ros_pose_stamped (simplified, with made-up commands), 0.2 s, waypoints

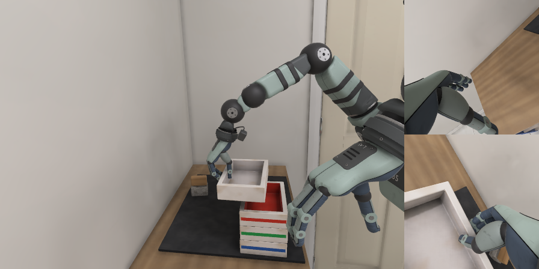R 550 -158 202, -34 0 -94, 94 0 -34, 10, tips 14 29 104, 17 52 105, 3 50 105, -11 45 101. L 433 297 330, 0 0 -100, -100 0 0, 81, tips 13 10 103, 18 -89 104, 3 -89 105, -11 -90 102. Base. Camera 579 604 547, 4 -96 -26, -100 -3 -7
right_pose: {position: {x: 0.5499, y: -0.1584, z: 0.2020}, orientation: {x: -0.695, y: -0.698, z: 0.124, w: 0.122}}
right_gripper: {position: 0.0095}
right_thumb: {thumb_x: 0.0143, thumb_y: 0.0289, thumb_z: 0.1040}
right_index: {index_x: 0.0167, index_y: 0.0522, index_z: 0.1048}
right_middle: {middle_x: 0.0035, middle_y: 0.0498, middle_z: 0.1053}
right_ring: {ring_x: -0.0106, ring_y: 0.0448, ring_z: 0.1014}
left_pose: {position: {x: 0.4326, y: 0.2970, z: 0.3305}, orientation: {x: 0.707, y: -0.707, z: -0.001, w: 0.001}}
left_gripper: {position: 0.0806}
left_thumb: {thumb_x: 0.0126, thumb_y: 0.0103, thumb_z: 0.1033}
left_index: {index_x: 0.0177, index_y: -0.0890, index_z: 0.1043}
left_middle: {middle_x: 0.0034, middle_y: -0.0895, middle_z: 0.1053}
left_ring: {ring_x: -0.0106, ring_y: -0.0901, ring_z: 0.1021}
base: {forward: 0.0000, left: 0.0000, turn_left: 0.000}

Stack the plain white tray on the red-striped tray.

right_pose: {position: {x: 0.5126, y: -0.1487, z: 0.1944}, orientation: {x: -0.700, y: -0.691, z: 0.124, w: 0.128}}
right_gripper: {position: 0.0000}
right_thumb: {thumb_x: 0.0141, thumb_y: 0.0475, thumb_z: 0.0968}
right_index: {index_x: 0.0167, index_y: 0.0414, index_z: 0.1009}
right_middle: {middle_x: 0.0038, middle_y: 0.0428, middle_z: 0.1022}
right_ring: {ring_x: -0.0104, ring_y: 0.0434, ring_z: 0.1009}
left_pose: {position: {x: 0.4326, y: 0.2971, z: 0.3302}, orientation: {x: 0.707, y: -0.707, z: 0.000, w: 0.000}}
base: {forward: -0.0001, left: -0.0002, turn_left: 0.000}
